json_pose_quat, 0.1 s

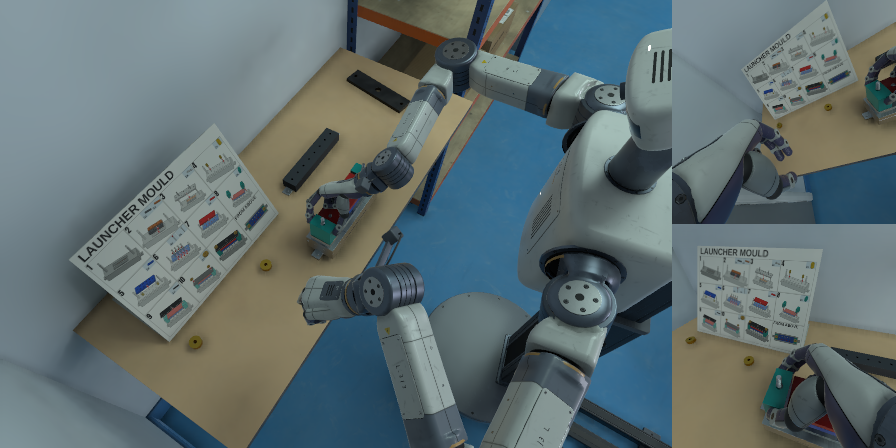R 563 81 108, 10 57 -82, 98 -19 -1, 53, tips 14 12 125, 23 79 126, 7 79 126, -10 43 56, -22 42 50. L 450 320 243, -1 0 -100, -100 -9 1, 23, tips 14 -28 125, 24 -65 125, 6 -66 126, -10 -40 66, -22 -39 60. Base. Camera 324 591 1045, 19 -48 -86, -93 -37 0
{"right": {"position": [0.563, 0.081, 0.108], "rotation": [0.196, -0.736, -0.607, -0.229], "gripper": 0.053, "thumb": [0.014, 0.012, 0.125], "index": [0.023, 0.079, 0.126], "middle": [0.007, 0.079, 0.126], "ring": [-0.010, 0.043, 0.056], "little": [-0.022, 0.042, 0.050]}, "left": {"position": [0.450, 0.320, 0.243], "rotation": [0.002, 0.738, -0.675, -0.003], "gripper": 0.023, "thumb": [0.014, -0.028, 0.125], "index": [0.024, -0.065, 0.125], "middle": [0.006, -0.066, 0.126], "ring": [-0.010, -0.040, 0.066], "little": [-0.022, -0.039, 0.060]}, "base": [0.000, 0.000, 0.000]}

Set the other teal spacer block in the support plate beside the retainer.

{"right": {"position": [0.563, 0.082, 0.105], "rotation": [0.196, -0.736, -0.606, -0.230], "gripper": 0.039, "thumb": [0.014, 0.014, 0.125], "index": [0.024, 0.078, 0.126], "middle": [0.007, 0.078, 0.126], "ring": [-0.011, 0.043, 0.056], "little": [-0.021, 0.041, 0.051]}, "left": {"thumb": [0.015, -0.027, 0.124], "middle": [0.006, -0.066, 0.125], "little": [-0.021, -0.039, 0.059]}}
